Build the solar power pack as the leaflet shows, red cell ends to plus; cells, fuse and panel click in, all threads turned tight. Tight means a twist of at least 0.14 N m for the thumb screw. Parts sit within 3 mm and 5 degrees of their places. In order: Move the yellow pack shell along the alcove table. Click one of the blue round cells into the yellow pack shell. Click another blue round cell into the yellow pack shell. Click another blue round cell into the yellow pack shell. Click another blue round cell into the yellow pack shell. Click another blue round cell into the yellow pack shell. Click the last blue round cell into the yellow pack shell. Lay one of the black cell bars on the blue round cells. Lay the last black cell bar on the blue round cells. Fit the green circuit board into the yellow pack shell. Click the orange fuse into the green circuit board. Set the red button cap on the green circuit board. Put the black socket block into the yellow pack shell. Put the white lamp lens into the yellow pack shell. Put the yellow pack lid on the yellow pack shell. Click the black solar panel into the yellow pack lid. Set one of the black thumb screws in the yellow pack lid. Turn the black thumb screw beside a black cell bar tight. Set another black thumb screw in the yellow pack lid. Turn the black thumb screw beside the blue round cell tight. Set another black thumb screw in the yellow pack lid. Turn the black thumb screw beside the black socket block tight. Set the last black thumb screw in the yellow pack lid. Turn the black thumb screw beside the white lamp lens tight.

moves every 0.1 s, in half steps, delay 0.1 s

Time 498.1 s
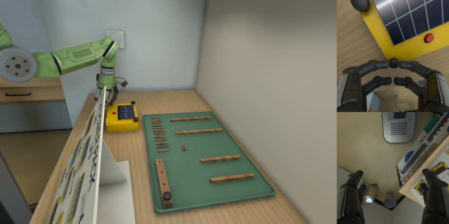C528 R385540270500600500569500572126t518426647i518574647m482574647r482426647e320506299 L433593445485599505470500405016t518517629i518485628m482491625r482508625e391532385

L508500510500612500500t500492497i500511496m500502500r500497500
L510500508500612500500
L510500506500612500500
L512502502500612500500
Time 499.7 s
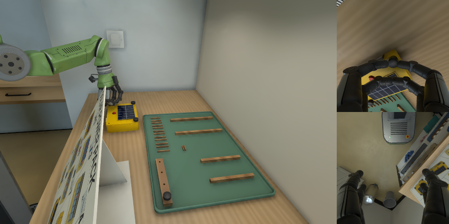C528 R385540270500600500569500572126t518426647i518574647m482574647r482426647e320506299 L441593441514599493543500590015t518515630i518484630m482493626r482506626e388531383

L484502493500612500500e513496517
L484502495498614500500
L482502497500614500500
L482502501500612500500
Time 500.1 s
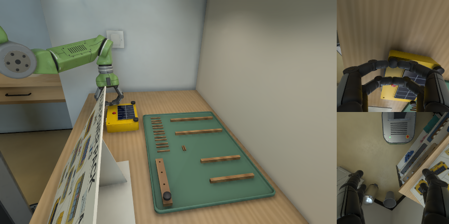C528 R385540270500600500569500572126t518426647i518574647m482574647r482426647e320506299 L438593439505599485596500530015t518515630i518484630m482493626r482506626e390530386

L482502503500612500500
L484502507498612500500
L486502509498610500500
L488502509500598500500
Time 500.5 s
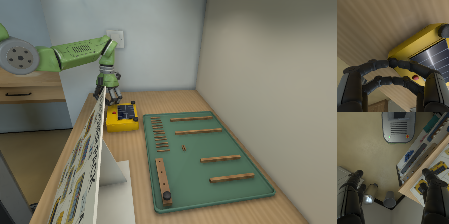C528 R385540270500600500569500572126t518426647i518574647m482574647r482426647e320506299 L435593440493599487587500450015t518516630i518485630m482493626r482506626e392527388

L490502510500582502500
L494502508500560502500
L496502506500540500500
L496502504500522500500
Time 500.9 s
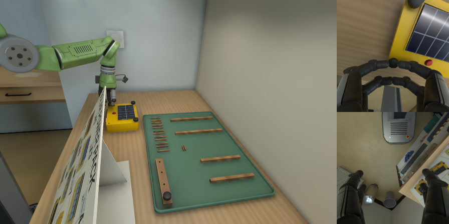C528 R385540270500600500569500572126t518426647i518574647m482574647r482426647e320506299 L433593442486599493543500410015t518516630i518485630m482493626r482506626e392526387

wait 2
Lt500494497i500509496r500499500
Lt500498499i500503499m500501500
Lt500501500i500499500m500499500r500501500
Lt500501500
L498500500t500502500i500498500m500498500r500502500
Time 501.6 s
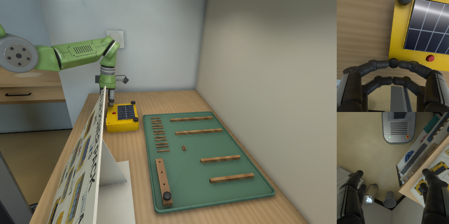C528 R385540270500600500569500572126t518426647i518574647m482574647r482426647e320506299 L433593442486599495533500406017t518517630i518484630m482492626r482507627e392526387

Lt500502500i500497500m500497500r500503500
Lt500505500i500493500m500492501r500508501
Lt500505500m500490503r500511503
Lt500502500i500497501m500491503r500510503
Lm500494503r500507503
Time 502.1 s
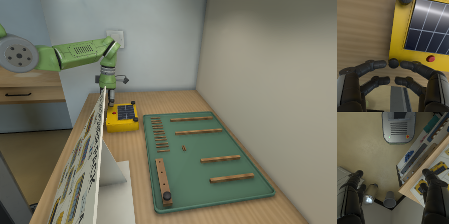C528 R385540270500600500569500572126t518426647i518574647m482574647r482426647e320506299 L433593442485599495534500406027t518522630i518479630m482486627r482514628e392526387

hold
Lm500498501r500502501
L498500498500492500500
L502500494500454500500r500501500
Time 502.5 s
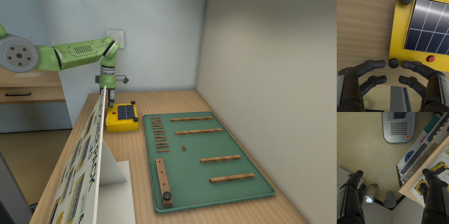C528 R385540270500600500569500572126t518426647i518574647m482574647r482426647e320506299 L433593442485599495534500406028t518522630i518478631m482480630r482520630e392526387

L506498488500412500500m500499500
L509498486500390500500
L510498490500386500500
L512500493500386500500
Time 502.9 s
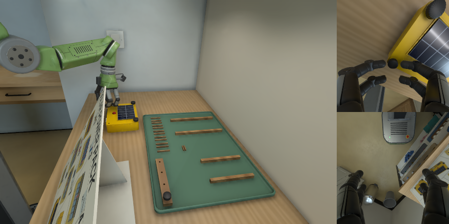C528 R385540270500600500569500572126t518426647i518574647m482574647r482426647e320506299 L434593440489599489570500428028t518522630i518478631m482479630r482521630e392527388

L514500495500386500500
L514498499500386500500
L514498503500388500500
L514498505500386500500
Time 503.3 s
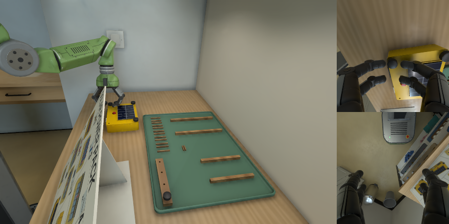C528 R385540270500600500569500572126t518426647i518574647m482574647r482426647e320506299 L438593439502599485599500514028t518522630i518478631m482479630r482521630e391529387

L512500508500386500500
L510500510500386500500
L507498512500386500500
L503498514500386500500
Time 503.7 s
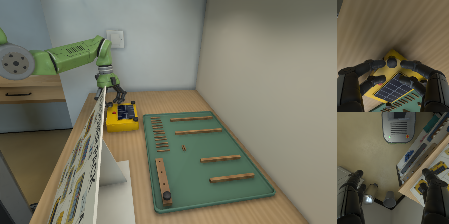C528 R385540270500600500569500572126t518426647i518574647m482574647r482426647e320506299 L441593441512599491556500583028t518522630i518478631m482479630r482521630e388531384

L501500516500386498500
L497500516500386500500
L493498516500386500500
L489498514500386500500
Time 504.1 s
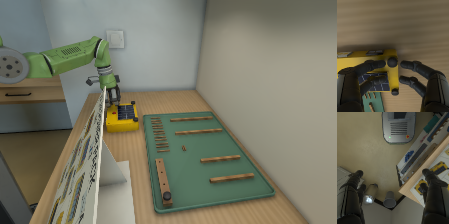C528 R385540270500600500569500572126t518426647i518574647m482574647r482426647e320506299 L442593445515599503477501597028t518522630i518478631m482479630r482521630e387532381

L488498511500386500500
L486500509500386500500
L486498509502386500500
L482498505500386500500
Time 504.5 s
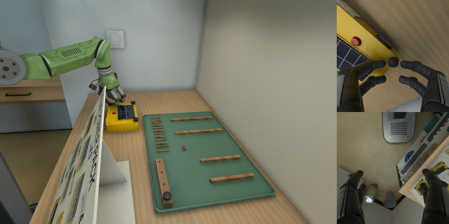C528 R385540270500600500569500572126t518426647i518574647m482574647r482426647e320506299 L439593448508599513412500548028t518522630i518478631m482479630r482521630e386533380

L482500499500388500500
L482500497500386500500
L484498493500386500500
L484498489500386500500
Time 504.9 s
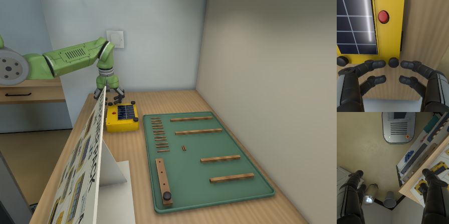C528 R385540270500600500569500572126t518426647i518574647m482574647r482426647e320506299 L436593448495599515406500467028t518522630i518478631m482479630r482521630e388533381

L487498487498390500500
L489500488498404500500
L492498492500422500500
L494498492500444502500
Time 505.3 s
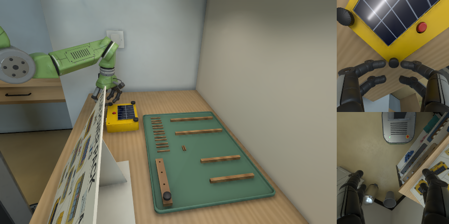C528 R385540270500600500569500572126t518426647i518574647m482574647r482426647e320506299 L433593446486599507456500410028t518522630i518478631m482479630r482521630e390533384

L496498494500464500500
L498500496500482500500
hold
hold
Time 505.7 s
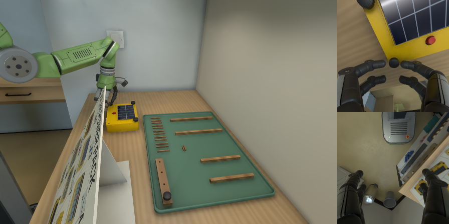C528 R385540270500600500569500572126t518426647i518574647m482574647r482426647e320506299 L432593445485599503485500401028t518522630i518478631m482479630r482521630e391533385

Lt500497500i500503500m500503500r500497500
Lt500491500i500509500m500508500r500492500
Lt500499500i500501500m500501500r500499500
Lt500498499i500504498m500503498r500497498
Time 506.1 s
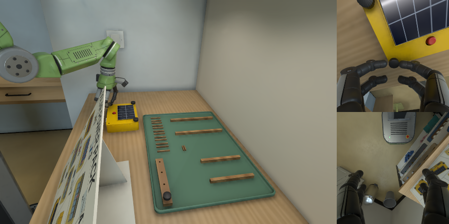C528 R385540270500600500569500572126t518426647i518574647m482574647r482426647e320506299 L432593444484599502485500401019t518518631i518483631m482483630r482517631e391533385

Lt500497497i500506496m500505496r500495496
Lt500494496i500509494m500509495r500491495
Li500507496
Lt500492497i500509496m500507498r500493498
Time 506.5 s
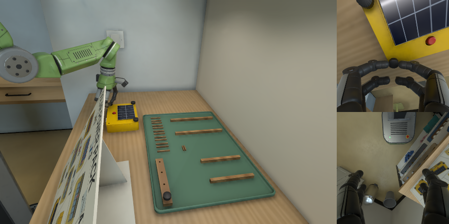C528 R385540270500600500569500572126t518426647i518574647m482574647r482426647e320506299 L432593444484599502485500401016t518517629i518485628m482488626r482511626e391533385

L500496502500508500500i500509497
L502496506500548498500t500491497m500503500
L504498510500592498500i500510496r500498500
L505500512500614500500
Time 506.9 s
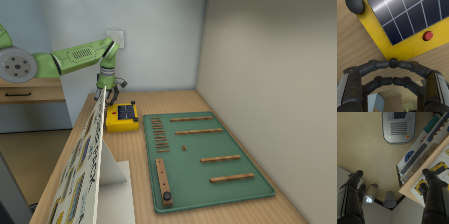C528 R385540270500600500569500572126t518426647i518574647m482574647r482426647e320506299 L433593445485599505471500404016t518517630i518485629m482493625r482507625e391533385

L508500510500618500500
L512500508500618500500
L512500506500618500500
L514500503500618500500
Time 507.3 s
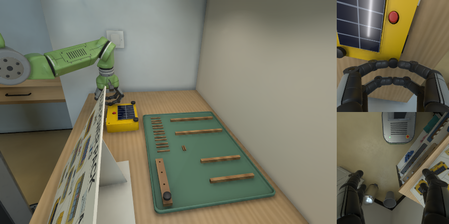C528 R385540270500600500569500572126t518426647i518574647m482574647r482426647e320506299 L436593448495599514405500468015t518516631i518485630m482493626r482507626e388533381

L514500499500618498500
L514500495500618498500
L512500493502618500500
L510500488502620500500
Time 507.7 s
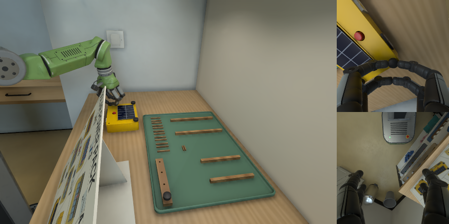C528 R385540270500600500569500572126t518426647i518574647m482574647r482426647e320506299 L439593447508599513414501551015t518516630i518484630m482493626r482507626e386533380

L509500486500620500500
L505500484500618500500
L501500484500618498500
L499500484500618498500
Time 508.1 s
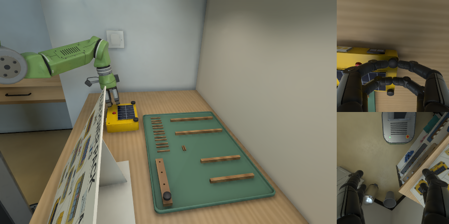C528 R385540270500600500569500572126t518426647i518574647m482574647r482426647e320506299 L441593444515599502483500599015t518516630i518484630m482493626r482507626e386532380

L495500484500618500500
L491500486500620500500
L489500488500618498500
L488500490500602498500
